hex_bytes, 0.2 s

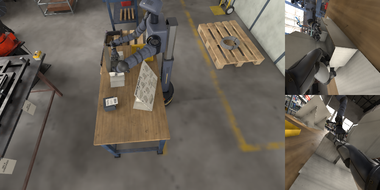R -378 1274 1304, 19 85 -50, 8 -52 -85, 27, tips 53 106 73, 26 141 100, 4 153 102, -18 145 97, -39 124 84. L -383 1250 1065, -50 86 -7, 15 0 -99, 0, tips 17 -38 104, 19 -53 106, 6 -45 61, -10 -43 56, -22 -42 51. Base. Camera 1280, -5 85 52, 100 6 0

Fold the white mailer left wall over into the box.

7EF7FB8687FD81580DB2D80A7F480A8008008008008008008008008008008008007ED8067DF800800800FFF8008008007FD7ED8018008008008008008008008008008008007FD
